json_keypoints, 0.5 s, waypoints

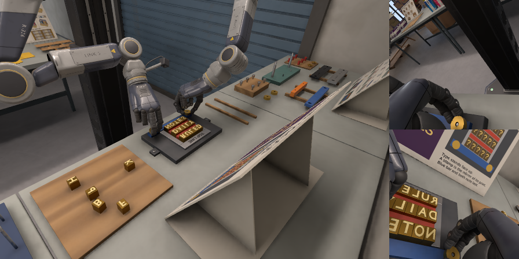R 311 -76 892, 8 0 -100, 93 -35 8, 14, tips 18 34 124, 25 59 125, 4 66 127, -10 43 56, -22 42 51. L 316 76 890, -7 -6 -100, 77 63 -9, 17, tips 21 -32 124, 24 -65 125, 6 -64 125, -11 -43 56, -22 -42 51. Base. Camera 771 -429 1305, -51 62 -59, 75 66 5
{"right": {"points": [301.2, -75.5, 1011.3, 295.3, -70.1, 890.4, 326.8, -81.8, 893.1], "thumb": [17.6, 34.0, 124.0], "index": [25.1, 59.1, 124.6], "middle": [3.8, 66.3, 127.1], "ring": [-10.4, 42.6, 56.3], "little": [-22.0, 41.9, 51.1]}, "left": {"points": [324.4, 83.2, 1009.6, 330.9, 88.0, 888.4, 301.9, 64.6, 891.7], "thumb": [21.0, -31.8, 123.7], "index": [24.2, -64.8, 125.3], "middle": [6.0, -63.7, 125.0], "ring": [-10.5, -43.3, 56.0], "little": [-22.2, -42.2, 50.9]}, "base": [0.0, 0.0, 0.000]}

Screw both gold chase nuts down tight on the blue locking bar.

{"right": {"points": [300.8, -80.0, 1011.3, 286.4, -72.5, 889.6, 335.0, -90.6, 893.9], "thumb": [15.4, 24.3, 123.9], "index": [23.7, 71.4, 124.9], "middle": [5.5, 71.5, 125.1], "ring": [-10.4, 40.6, 62.3], "little": [-21.5, 40.1, 55.3]}, "left": {"points": [325.1, 82.7, 1009.2, 335.3, 90.6, 887.6, 299.0, 61.2, 891.7], "thumb": [18.8, -25.9, 123.7], "index": [24.2, -68.2, 125.2], "middle": [6.0, -67.8, 125.0], "ring": [-10.5, -41.8, 58.0], "little": [-21.7, -41.2, 52.9]}, "base": [0.1, 0.0, 0.000]}
